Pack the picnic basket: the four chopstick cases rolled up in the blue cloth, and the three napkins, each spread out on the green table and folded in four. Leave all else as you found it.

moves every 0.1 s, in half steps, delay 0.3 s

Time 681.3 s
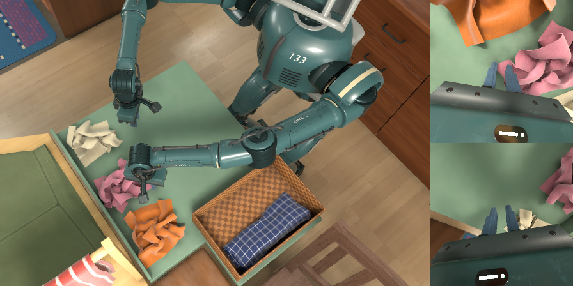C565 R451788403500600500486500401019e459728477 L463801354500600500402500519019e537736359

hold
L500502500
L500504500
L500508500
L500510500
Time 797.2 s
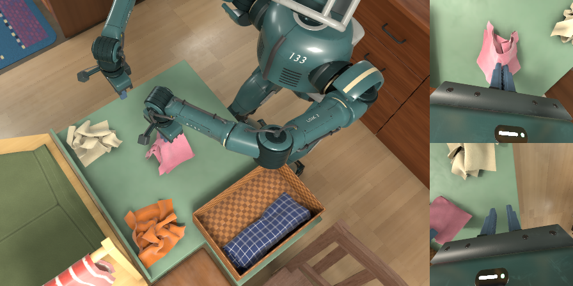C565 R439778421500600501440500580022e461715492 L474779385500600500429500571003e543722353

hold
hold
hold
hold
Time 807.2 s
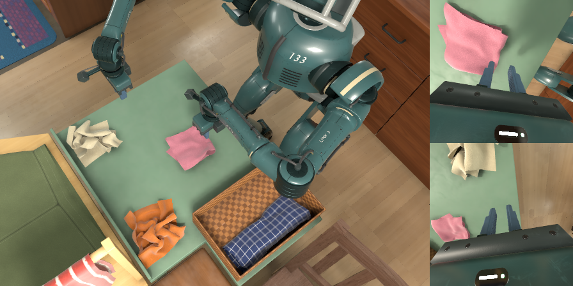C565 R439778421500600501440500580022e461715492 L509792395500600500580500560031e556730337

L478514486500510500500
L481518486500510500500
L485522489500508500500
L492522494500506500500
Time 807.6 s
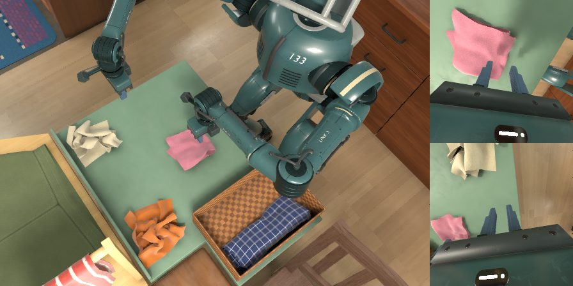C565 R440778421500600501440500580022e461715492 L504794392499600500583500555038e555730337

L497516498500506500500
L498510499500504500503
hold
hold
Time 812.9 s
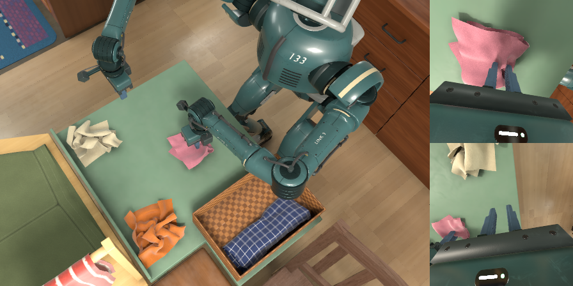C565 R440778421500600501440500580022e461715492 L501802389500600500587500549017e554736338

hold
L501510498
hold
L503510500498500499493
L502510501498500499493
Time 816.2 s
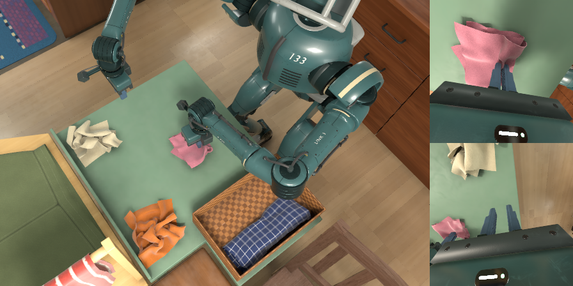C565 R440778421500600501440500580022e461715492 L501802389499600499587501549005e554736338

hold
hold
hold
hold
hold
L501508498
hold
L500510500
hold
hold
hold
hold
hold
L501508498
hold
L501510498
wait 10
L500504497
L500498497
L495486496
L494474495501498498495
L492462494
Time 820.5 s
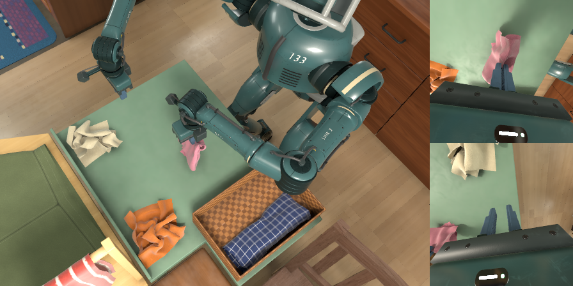C565 R440778421500600501440500580022e461715492 L496779382500600500585499553003e556725338

L494474478498496499500
L496482485
L497490490500498500500
L498496496
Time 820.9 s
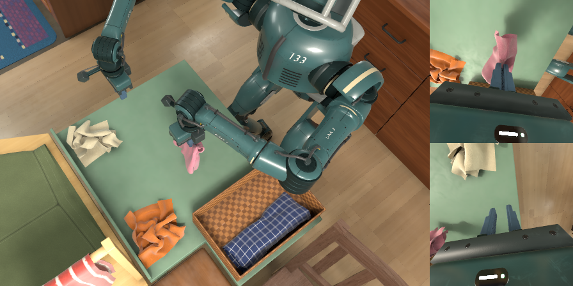C565 R439778421500600501440500580022e461715492 L494771376501600500583499556003e558722337

hold
hold
hold
hold
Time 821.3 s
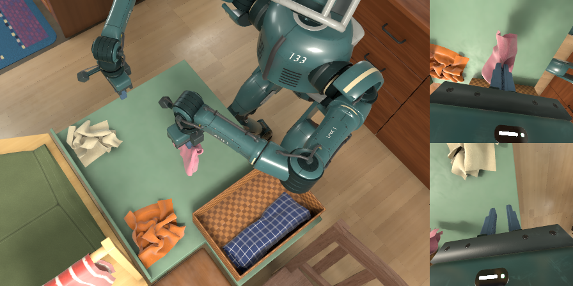C565 R439778421500600501440500580022e461715492 L494768374501600500582499557003e558721337

hold
hold
hold
L501494496
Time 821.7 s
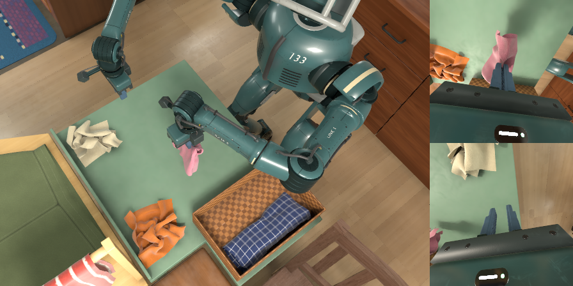C565 R439778421500600501440500580022e461715492 L494768374501600500582499557003e558721337

L504486491
L507476480500498500500
L510466470500496500500
L513458462e527478487
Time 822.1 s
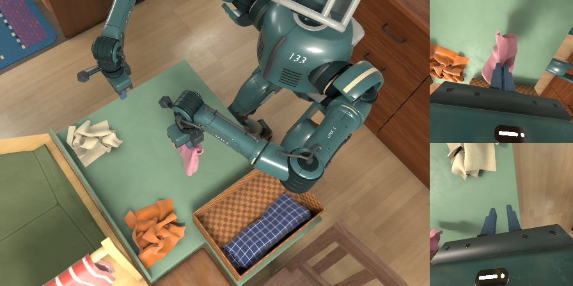C565 R439778421500600501440500580022e461715492 L494768374501600500582499557003e558721337

L518456456500496500500
L518462449
L519470444500498500500
L523484442
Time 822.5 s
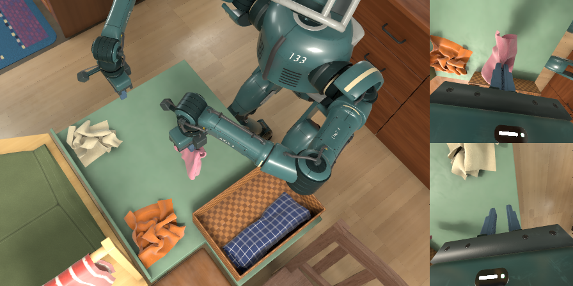C565 R439778421500600501440500580022e461715492 L496761368501600500581499559003e562718335

L526494437
L526500437
L523500438e537502483
L525500436e536500484
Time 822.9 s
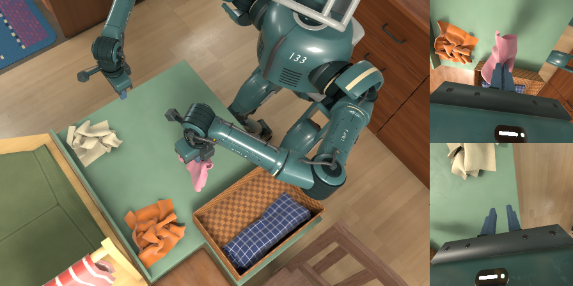C565 R439778421500600501440500580022e461715492 L501755356500600500580500560003e569716331

L526500437
L526500437
L525500439
L525504439
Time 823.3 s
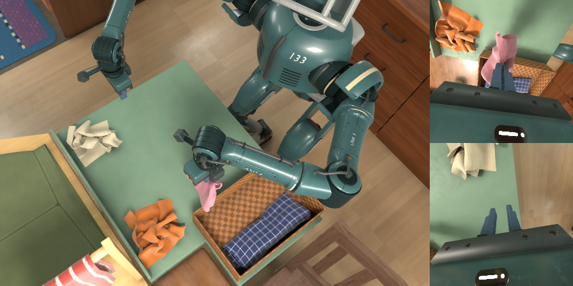C565 R439778421500600501440500580022e461715492 L506754343500600500580499560003e577717327

L525510439
L524524443
L521536451e527514490
L514550471e523514492
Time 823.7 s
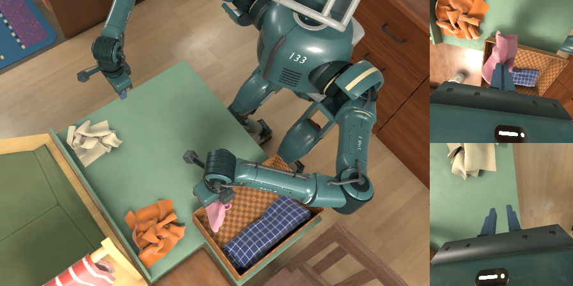C565 R439778421500600501440500580022e461715492 L512755329500600501580499560003e584719324

L505560486
L501560496
L500552500
L502536501
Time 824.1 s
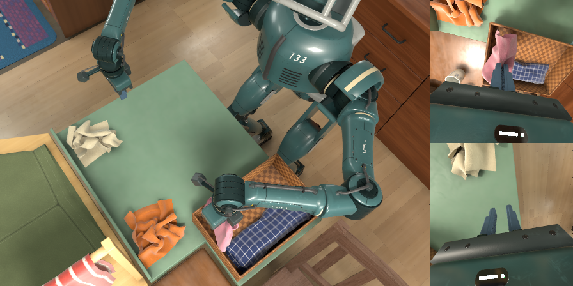C565 R440778421500600501440500580022e461715492 L517762319500600501580499560003e590723322

L500520500499498502500
L500510500
L500502500500500500500
hold
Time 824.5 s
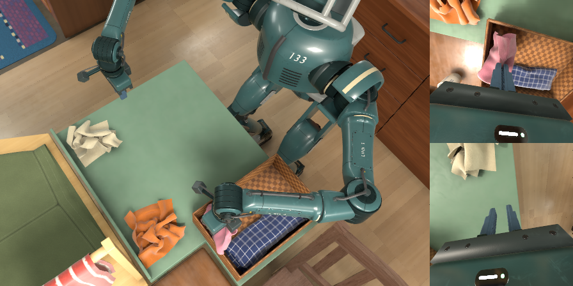C565 R439778421500600501440500580022e461715492 L517773319501600500580499560003e591727321

hold
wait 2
L502502501
L502504504
L505506504
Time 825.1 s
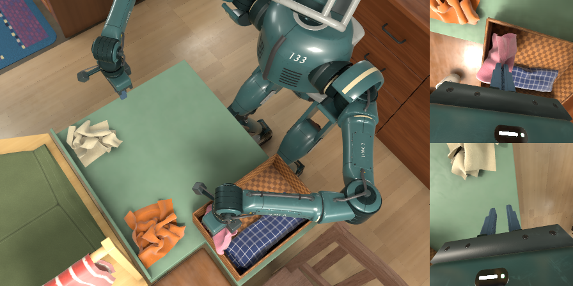C565 R439778421500600501440500580022e461715492 L517774319500600500580500560003e591728321

L506508505
L508508506
L507508508
L505508506
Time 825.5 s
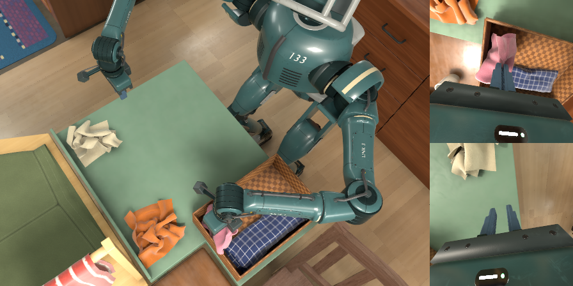C565 R439778421500600501440500580022e461715492 L517775319500600500580500560003e592728321

L505508506
L506508505
L506508505
L506508505
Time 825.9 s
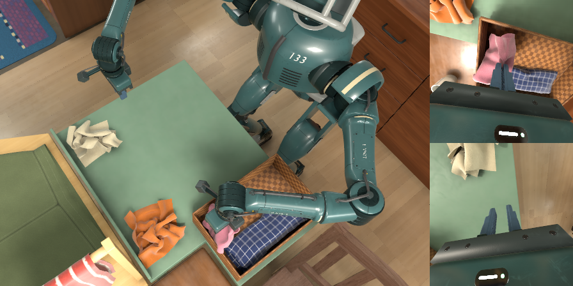C565 R439778421500600501440500580022e461715492 L519777321500600500580500560003e593729321

L505508506
L505508506
L506508505
L506508505
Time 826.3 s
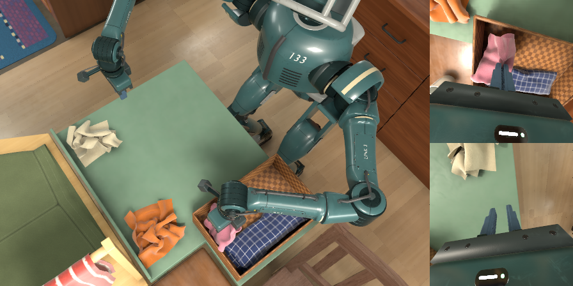C565 R439778421500600501440500580022e461715492 L520779322500600500580500560003e595730320

L506508505
L506508505
L505508506
L505508506
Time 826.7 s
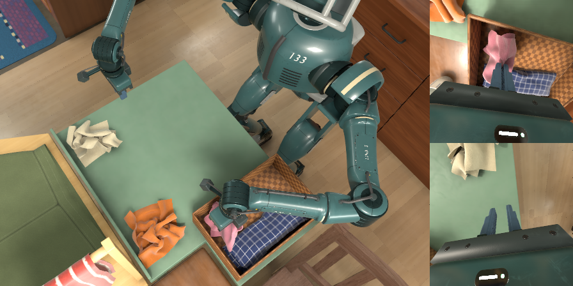C565 R439778421500600501440500580022e461715492 L521781323500600500580500560003e596731320

L506508505
L506510505
L506510505
L506508505
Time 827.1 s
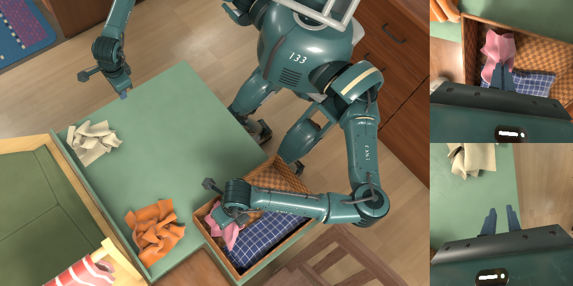C565 R439778421500600501440500580022e461715492 L523782324500600500580500560003e597731320

L506508505
L506508505
L506508505
L506508505
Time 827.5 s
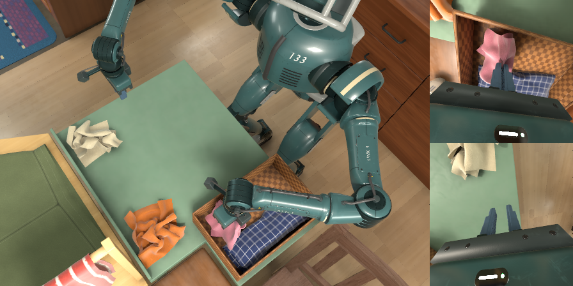C565 R439778421500600501440500580022e461715492 L524784325500600500580500560003e598732320

L505510506
L505510506
L506508505
L506508505
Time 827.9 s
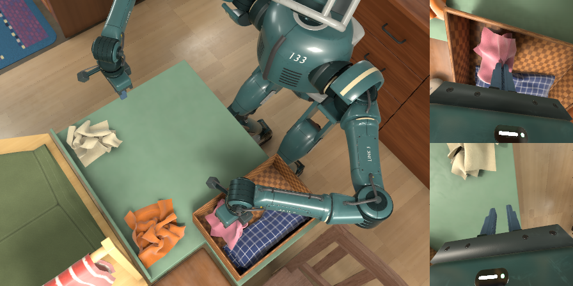C565 R439778421500600501440500580022e461715492 L525786326500600500580500560003e600733320

L506508505
L505508504
L505508504
L506510505
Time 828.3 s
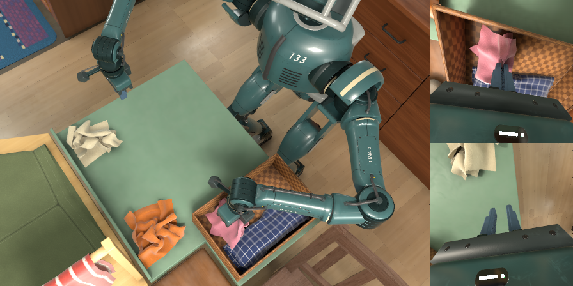C565 R439778421500600501440500580022e461715492 L527788328500600500580500560003e601734320

L506510505
L506508505
L505508504
L505510504
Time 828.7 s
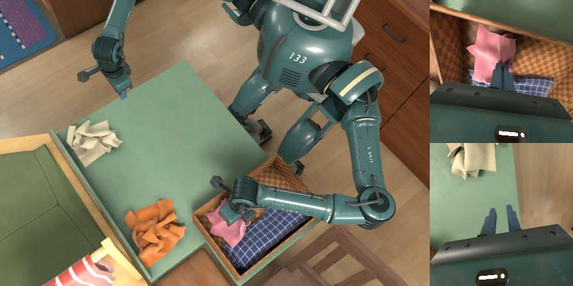C565 R439778421500600501440500580022e461715492 L528790329500600500580500560003e602734319

L506510505
L506508505
L505508504e507494500
Re501496498 L505508504
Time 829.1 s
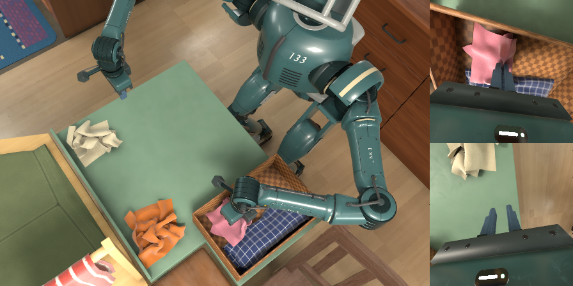C565 R439778421500600501440500580022e461715492 L529792329500600500580500560003e603735319

L506508505
L506508505
L506512505
L505510504
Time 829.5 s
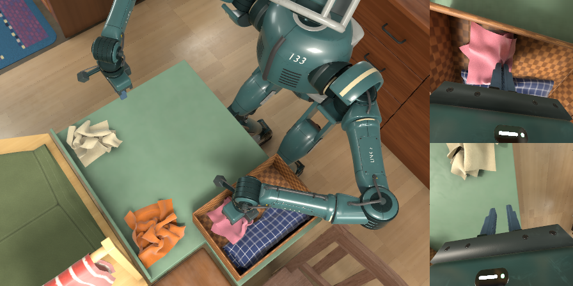C565 R439778421500600501440500580022e461715492 L530794330500600500580500560003e604734319

L505508504
L505508504
L506510505
L506510505
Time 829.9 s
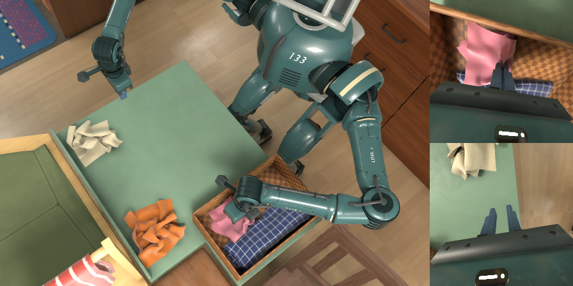C565 R440778421500600501440500580022e461714492 L531796331500600500580500560003e605735319

L505510504
L505508504
L503506502
hold
